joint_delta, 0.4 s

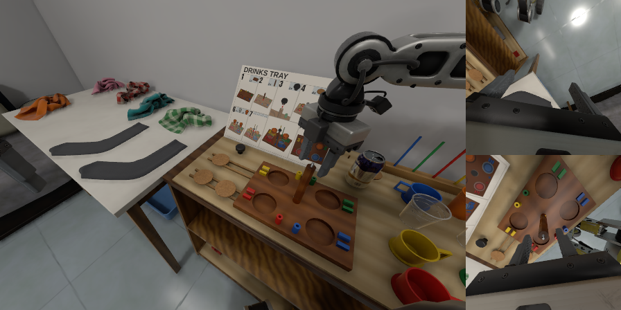R joints 130 64 -120 124 -73 86 135, 348 -257 180, 0 0 -100, -98 -17 0, 49. L joints 135 70 -113 118 -68 100 -133, 345 300 244, 0 0 -100, 0 100 0, 110. Torso joints 342. Base. Head -13 41. Camera 122 -19 442, 73 -16 -66, -22 -98 0

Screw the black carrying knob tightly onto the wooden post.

R496434536413542525370505 B500500500
